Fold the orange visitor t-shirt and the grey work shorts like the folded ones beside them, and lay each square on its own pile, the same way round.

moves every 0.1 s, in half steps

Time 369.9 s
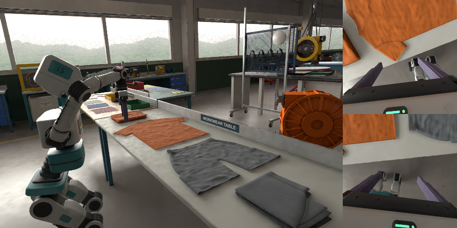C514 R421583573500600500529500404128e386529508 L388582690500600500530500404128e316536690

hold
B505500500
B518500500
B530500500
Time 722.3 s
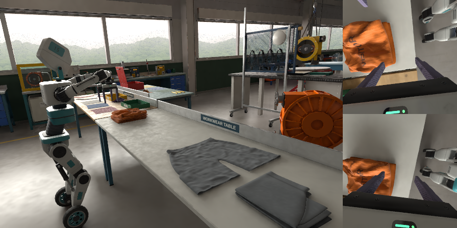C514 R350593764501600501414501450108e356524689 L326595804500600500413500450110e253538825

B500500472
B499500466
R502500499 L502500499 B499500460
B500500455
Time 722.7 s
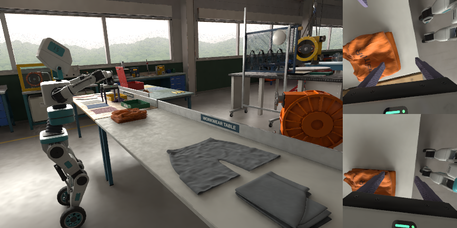C514 R357593752501600501408501460108e355524678 L337595794500600499408500460110e266538824

R500500498 B500500449
B500500444
R500500500500502500500 B500500439
B500500435
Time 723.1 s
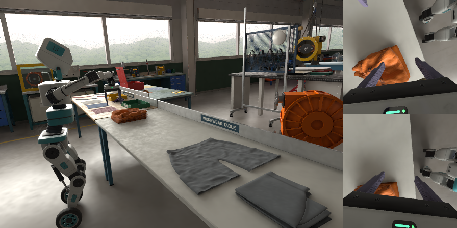C514 R365593732501600501403501477108e350524660 L353595777500600499403500477110e287538818

R500500498 B500500431
B500500428
L500500498 B500500425
L500500498500502500500 B500500422
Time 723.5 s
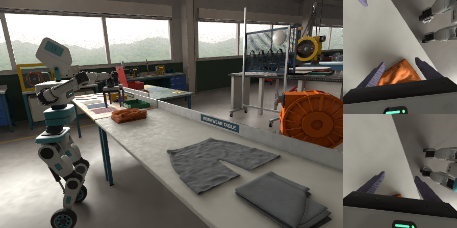C514 R369593704501600501400501500108e339524638 L367595751500600500400500499110e312538807

B500500419
B500500418
B500500417
B500500416
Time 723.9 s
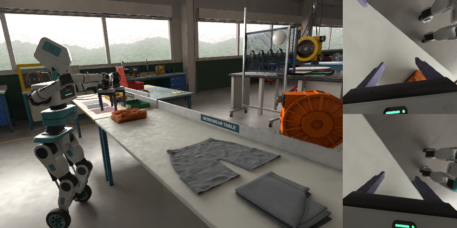C514 R366593674501600501403501525108e321524617 L377595719499600500403500525110e337538787

B500500416
B500500417
B500500418
B500500419
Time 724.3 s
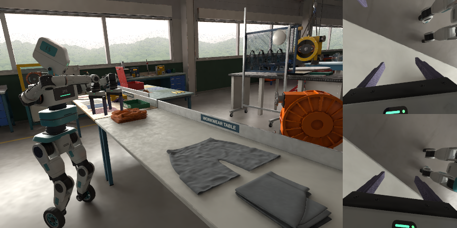C514 R356593644501600500413501548108e298524601 L377595686499600500413499549110e356538761

B500500420
B500500423
B500500426
B500500429
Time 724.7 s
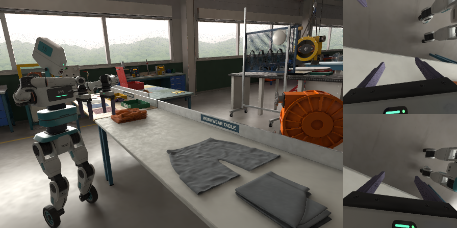C514 R340593620501600500426501567108e273524592 L371595656499600500427500568110e368538734

B500500433
B500500438
B500500442
B500500447
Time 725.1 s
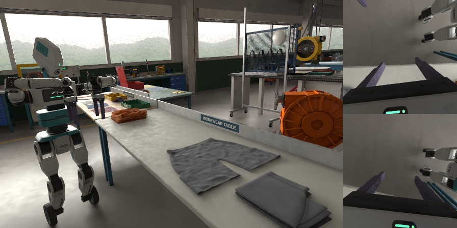C514 R324593604501600500440501580108e252524589 L360595633500600500441500580110e372538710

L501500502 B500500452
R501500502 B500500457
B500500463
B500500469
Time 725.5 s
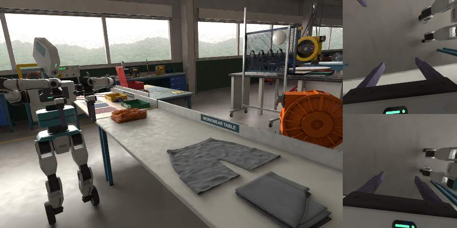C514 R312593596501600500451501587108e237524590 L352595620500600500451500587110e373538693

L500500500500498500500 B500500476
B500500482
R502500500 L501500502 B500500488
hold
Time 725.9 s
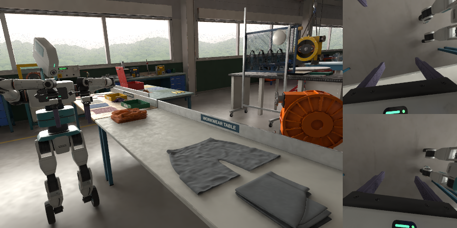C514 R307593593501600499455501589108e231524590 L347595615500600500455500589110e372538686

hold
hold
hold
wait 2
B503500500
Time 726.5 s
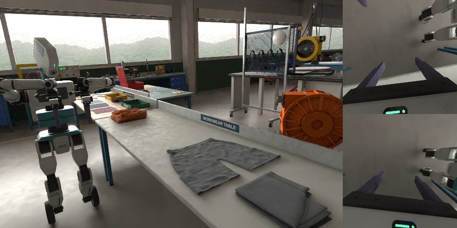C514 R307593593501600499455501589108e231524591 L348595615500600500455500589110e372538686

B508500500
B513500500
B517500500
B521500500
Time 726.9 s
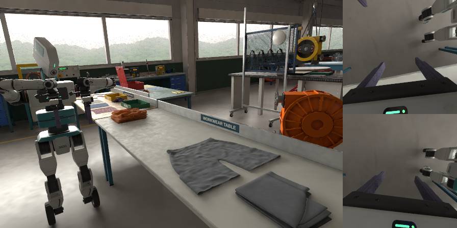C514 R309593589501600499455501589108e234524586 L350595612500600500455500589110e375538681

B525500500
B529500500
B533500500
B537500500
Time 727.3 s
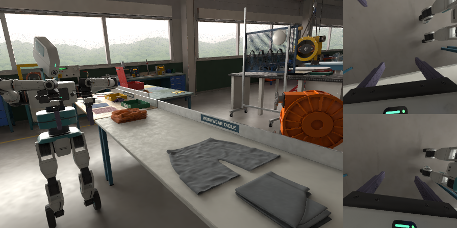C514 R316593578501600499455501589108e240524576 L357595601500600500455500589110e381538671

B541500500
B545500500
B548500500
B552500500
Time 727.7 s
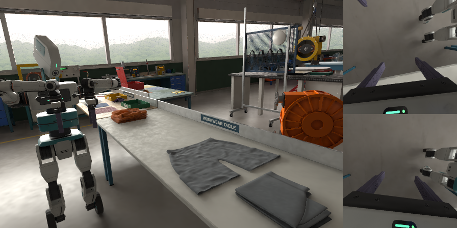C514 R326593562501600499455501589108e251524559 L367595584500600500455500589110e392538655

B555500500
B558500500
B560500500
B563500500
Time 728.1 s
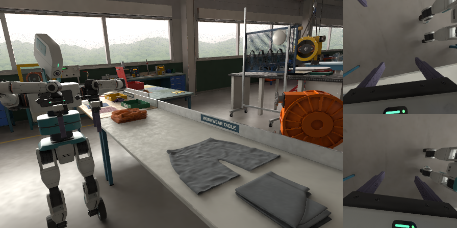C514 R340593540501600499455501589108e264524538 L381595563500600500455500589110e405538633

B565500500
B567500500
B569500501
B571500501
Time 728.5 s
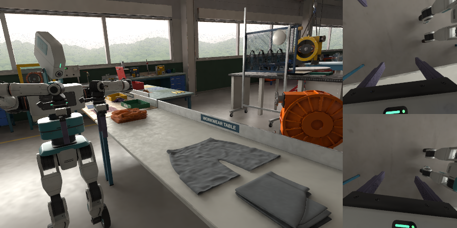C514 R356593515501600499455501589108e280524513 L397595538500600500455500589110e421538608

B572500500
B573500500
B574500500
B574500500
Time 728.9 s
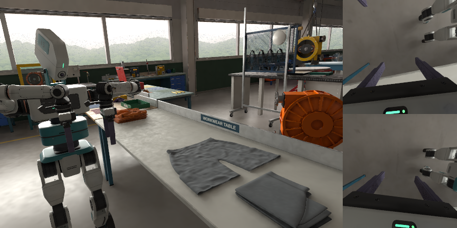C514 R373593488501600499455501589108e297524486 L414595511500600500454500589110e438538581

B574500500
B575500500
B575500500
B574500500
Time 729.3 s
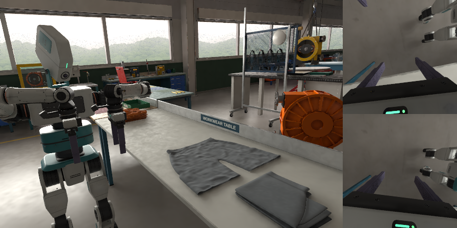C514 R391593460501600499455501589108e315524458 L432595483500600500454500589110e456538553

B573500500
B572500500
B570500500
B569500500
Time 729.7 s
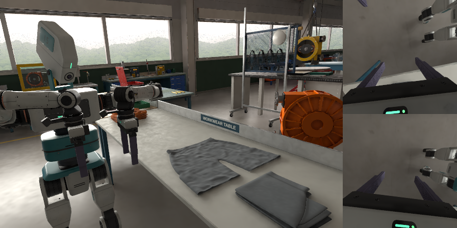C514 R408593433501600499455501589108e332524431 L449595456500600500454500589110e473538526

B567500500
B565500500
B563500500
B561500500
